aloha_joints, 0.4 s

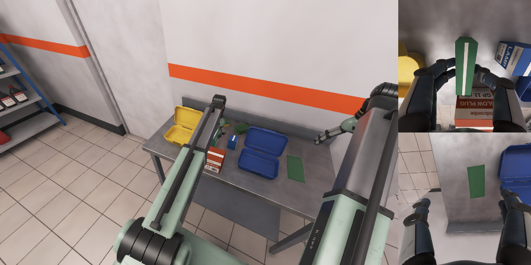R joints 13 110 253 0 -110 -103, 666 -313 252, 0 0 -100, 0 100 0, 126, tips 0 -75 146, 12 74 147, -12 74 147. L joints 5 95 216 0 -95 85, 680 230 76, 0 0 -100, 0 -100 0, 26, tips 0 22 146, 12 -21 147, -12 -21 147. Torso joints 654. Camera 35 35 729, 65 31 -69, 43 -90 0
[0.095, 1.661, 0.216, 0.000, -1.662, 1.476, 0.21, 0.000, 0.022, 0.146, 0.012, -0.021, 0.147, -0.012, -0.021, 0.147, 0.228, 1.925, 0.253, 0.000, -1.925, -1.799, 1.00, 0.000, -0.075, 0.146, 0.012, 0.074, 0.147, -0.012, 0.074, 0.147, 0.654]

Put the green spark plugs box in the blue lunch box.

[0.095, 1.657, 0.215, 0.000, -1.657, 1.476, 0.07, 0.000, -0.004, 0.133, 0.012, -0.001, 0.139, -0.012, -0.001, 0.139, 0.228, 1.925, 0.254, 0.000, -1.925, -1.799, 1.00, 0.000, -0.075, 0.146, 0.012, 0.074, 0.147, -0.012, 0.074, 0.147, 0.654]
